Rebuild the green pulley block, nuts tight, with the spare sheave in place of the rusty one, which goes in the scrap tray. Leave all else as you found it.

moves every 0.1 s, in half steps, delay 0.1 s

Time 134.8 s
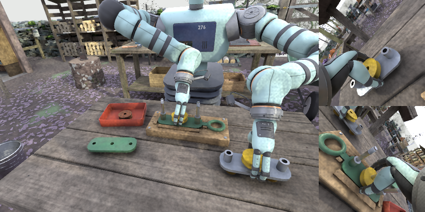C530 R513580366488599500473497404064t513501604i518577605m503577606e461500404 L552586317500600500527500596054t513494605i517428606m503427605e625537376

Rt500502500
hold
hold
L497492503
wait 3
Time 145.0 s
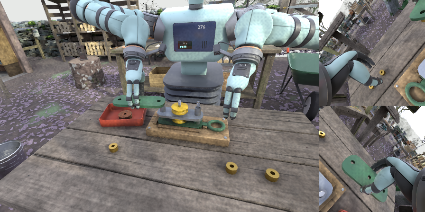C530 R484556355500600500482500402054t513506605i518571605m504572605e430493425 L543557335499600501545500589039t513487604i518436605m503435605e625523373

R591496538500510500500 L572502433498512499500t500501500i500498500m500499500
R590498537500510500500 L570516436498510499500
R584500534501508498500 L560534441498510499500
R568504528501506498500 L542560460498508499500
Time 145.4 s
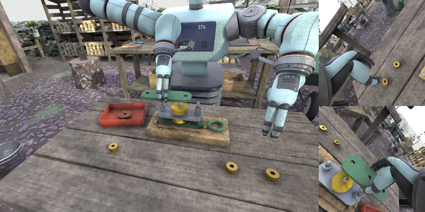C530 R504556362500600499475499403054t513506605i518571605m504572605e443489416 L559560319500600501552500585038t513486604i518435605m503435605e634524377

R547510522500506500500 L522580480t500501500
R524512512 L507578495
R503510505501500498500 L499566502
R497506503 L497546503
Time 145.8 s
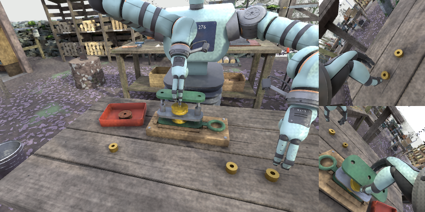C530 R513559366500600500471500404054t513506605i518571605m504572605e453487410 L564577315500600501555499584039t513487604i518435605m503434605e635533379

L496528505
R499498504 L499512504
R499498504
R499498502
